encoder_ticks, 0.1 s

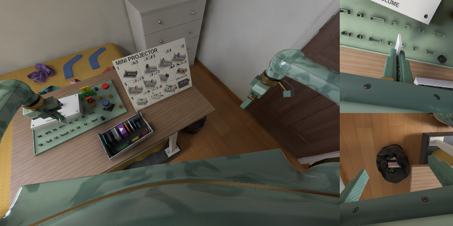R joints 36 69 -43 99 103 -102 20, 400 -441 980, 0 0 -100, -56 83 0, 110. L joints 31 49 -24 72 87 -107 -121, 453 492 919, 1 1 -100, 40 -91 0, 3. Torso joints 445. Base. Head -8 60. Camera 100 -9 1465, 49 -7 -87, -13 -99 0
2453,2835,1554,3171,3218,893,2278,110,2403,2610,1778,2865,3038,832,667,3,445,0,0,2048,1961,2734

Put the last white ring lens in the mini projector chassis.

2453,2834,1554,3171,3218,893,2278,110,2396,2610,1751,2995,3090,753,834,0,445,0,0,2048,1961,2734
